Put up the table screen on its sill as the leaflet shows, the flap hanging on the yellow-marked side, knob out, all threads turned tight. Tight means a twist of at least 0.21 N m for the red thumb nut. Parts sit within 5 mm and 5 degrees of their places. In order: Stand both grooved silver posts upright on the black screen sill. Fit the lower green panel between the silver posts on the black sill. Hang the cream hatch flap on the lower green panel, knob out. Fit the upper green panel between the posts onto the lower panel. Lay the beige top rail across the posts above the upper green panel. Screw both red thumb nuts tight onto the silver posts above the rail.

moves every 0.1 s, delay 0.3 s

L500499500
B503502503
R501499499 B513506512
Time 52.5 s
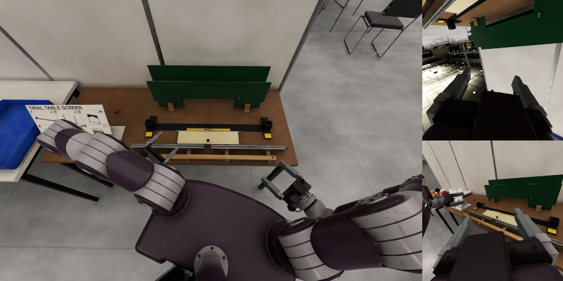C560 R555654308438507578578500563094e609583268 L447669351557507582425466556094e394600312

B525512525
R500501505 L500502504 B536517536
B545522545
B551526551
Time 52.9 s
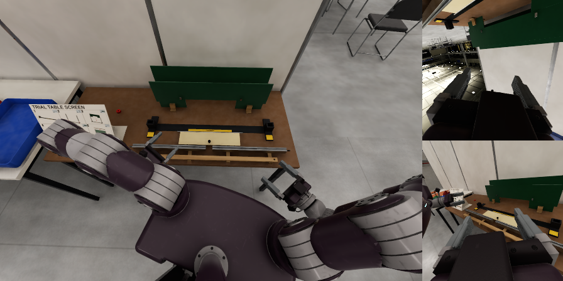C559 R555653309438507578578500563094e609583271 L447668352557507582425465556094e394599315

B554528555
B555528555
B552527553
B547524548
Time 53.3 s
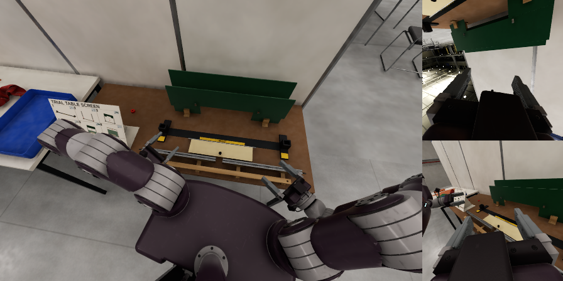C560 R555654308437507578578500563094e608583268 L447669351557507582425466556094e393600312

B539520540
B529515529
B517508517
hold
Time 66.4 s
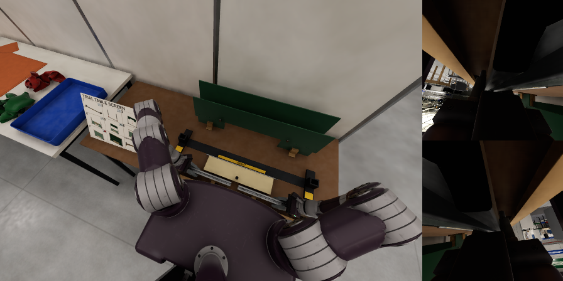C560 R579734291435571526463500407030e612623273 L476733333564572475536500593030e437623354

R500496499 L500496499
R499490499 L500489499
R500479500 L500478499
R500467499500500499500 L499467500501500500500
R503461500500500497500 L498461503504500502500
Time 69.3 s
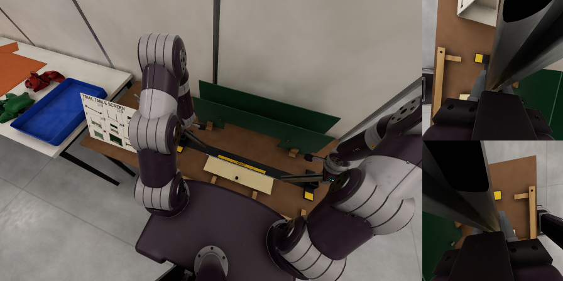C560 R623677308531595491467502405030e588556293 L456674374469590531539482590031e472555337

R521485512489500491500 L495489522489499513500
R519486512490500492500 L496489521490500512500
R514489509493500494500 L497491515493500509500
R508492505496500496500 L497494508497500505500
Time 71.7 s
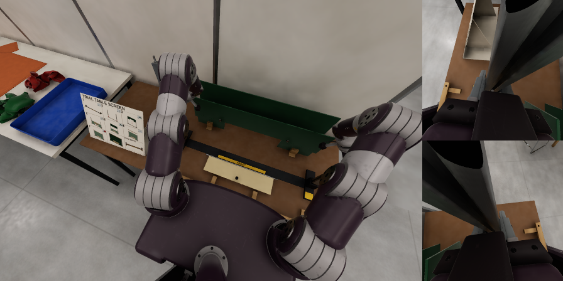C560 R654675318554577466465483408030e595575303 L440674403436576512537517591031e472575352

R486499495503500492500 L507498487508500504500
R486499495503501492500 L507499487507500504500
R486501495503501493500 L506501487507500503500
R486501496503500493500 L506501487507500503500
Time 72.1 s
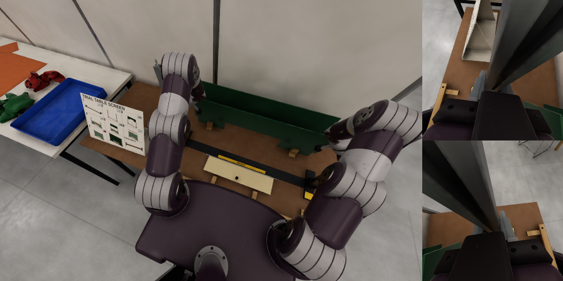C560 R651675317561572468465489407030e593574304 L442673399433572518537511592031e475574351

R486502495503500493500 L506502487506499503500
R487501495503500494500 L506502488506499503500
R490501497502500496500 L504501491504500502500
R494500498501500497500 L503500494502500501500
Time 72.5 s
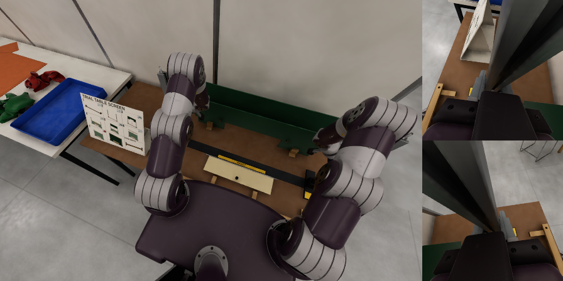C560 R644676315570565471464497407030e588574307 L445675394429565526536503593031e481574350

R497500498 L501499496501500500500
hold
hold
R499498499
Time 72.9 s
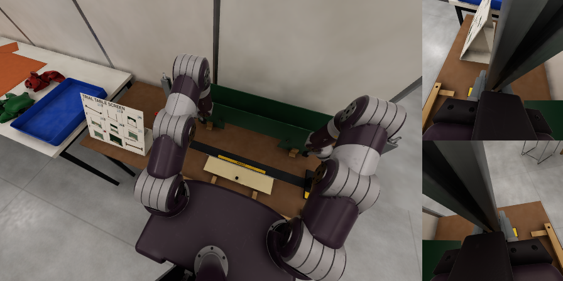C560 R641677314573562472464500407030e586575309 L447676391427562529536499593031e483575349

hold
R499498499501500501500
hold
L500499497
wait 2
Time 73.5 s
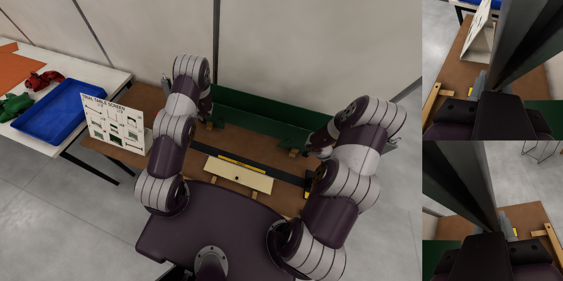C560 R641677314572563472464500407030e586575309 L446675391427562529536499593031e483575349

hold
R499500499 L500500499
R499503499 L500503499
R498507499 L500507498
R498511499 L500510498
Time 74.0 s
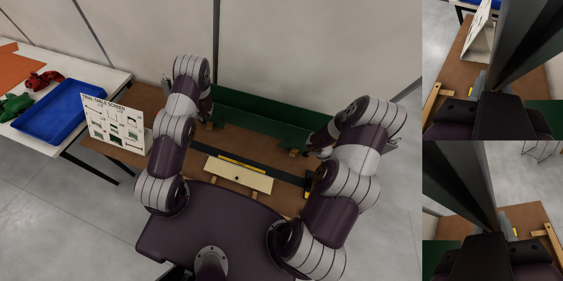C560 R641677314572563472464500407030e586575309 L447676391427562529536499593031e483575349

R499512499 L500512499
R499512499 L499512499
R499508499 L499508498
R498504499 L500504498
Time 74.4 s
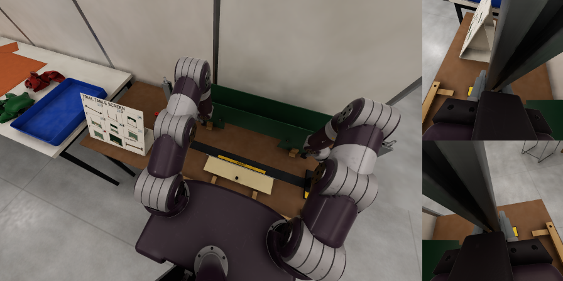C560 R641682314572563472464500407030e587579310 L447681391427562529536499593031e484579351

L500502498
R499502499
hold
hold
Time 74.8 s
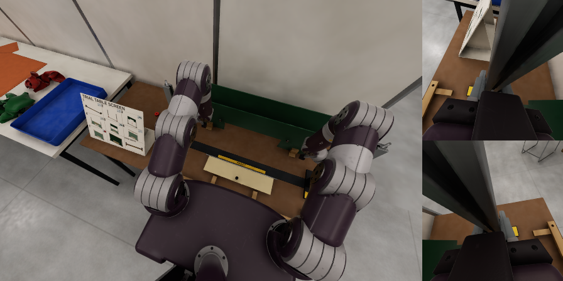C560 R641685314573563472464501407030e588582312 L447683391427562529536499593031e484582352

R500503499500500501522 L499503499500500499522
hold
hold
R500499499 L500499498500500500500
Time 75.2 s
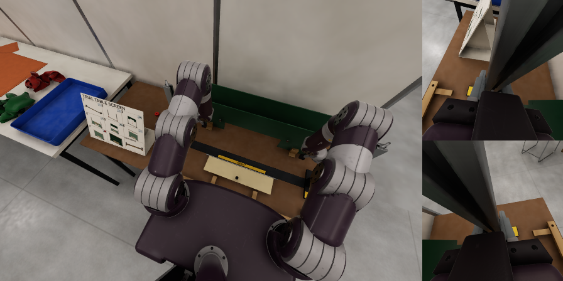C560 R641685314572563472464500407030e588582312 L447683391427562529536499593044e484582352

R498497498 L500498497
R494494500 L504494496
R489490503 L510490495
R481482508 L520482493
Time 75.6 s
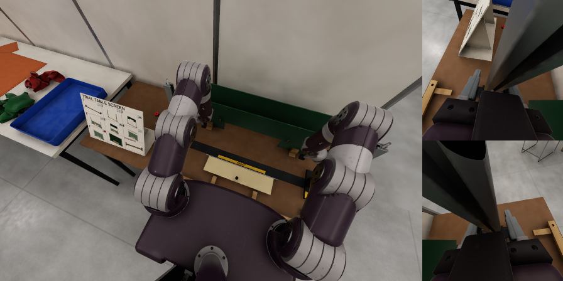C560 R641685314572563472464500407052e588582311 L447684391427562529536499593053e484582352

R474476513501500501500 L528476493499500499500
R475474522502501505500 L533474499497500495500
R480474531504501509500 L536475509496499490500
R488478541505500513500 L537478522495499487500
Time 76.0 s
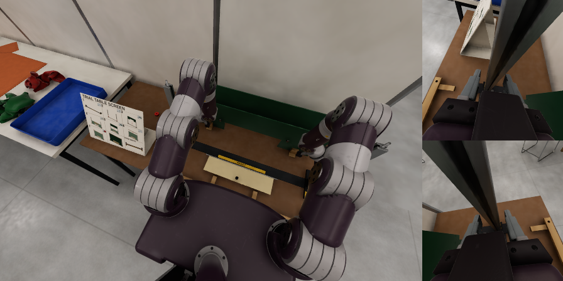C560 R633678317572564473464500407052e581575312 L455677388428563529537499593053e489576347

R496483548506500515500 L536483533494500485500
R506490552506500514500 L531490543495500485500
R513496553506500512500 L526496548496500487500
R517501552505500511500 L522500550497501488500
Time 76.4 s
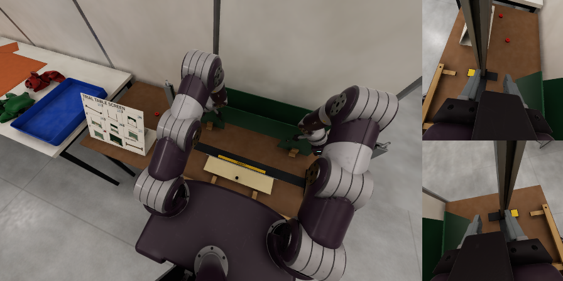C560 R628669335560577477464501407052e577568310 L470668397440576524536500593053e490569344

R518502548505500510500 L519502547498501490500
R515501535505499507500 L514502536499500492500
R509500522504499504500 L509501522500500494500
R504499509 L503499510500501497500
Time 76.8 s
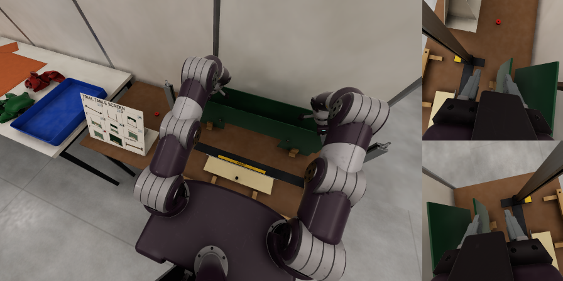C560 R635669356547587482462501407052e582580313 L480668417453586519536499593053e489581350

hold
R500499499
hold
hold
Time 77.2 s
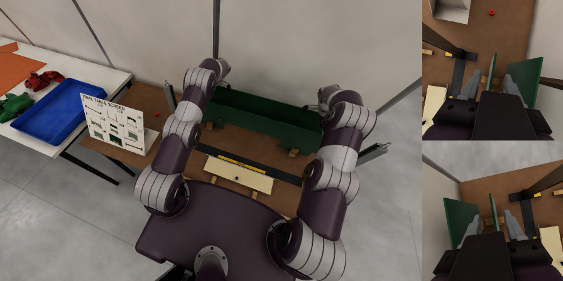C560 R637669362544589485463502407052e584586315 L483668423458589518536498593053e488587352

hold
L500499499
L500499500
hold
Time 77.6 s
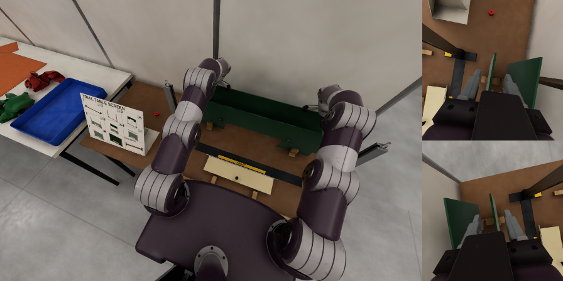C560 R638669362544589485463503407052e584586315 L482668423458589518536498593053e488587352

hold
hold
R500505499 L499504498
R500512499 L499511498
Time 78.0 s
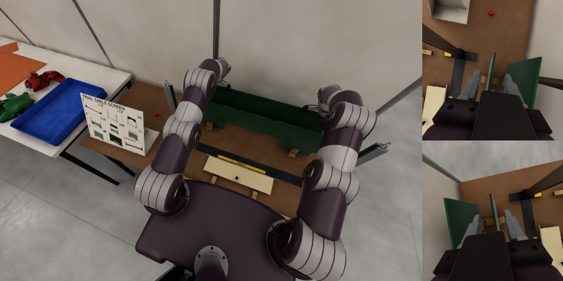C560 R638669362544589485463503407052e584586315 L483668424458589518536498593053e488588353

R500521499 L498521499
R500529499500500501500 L499528500
R500532499 L499532500
R499529499 L499529499
R499522499 L499522498
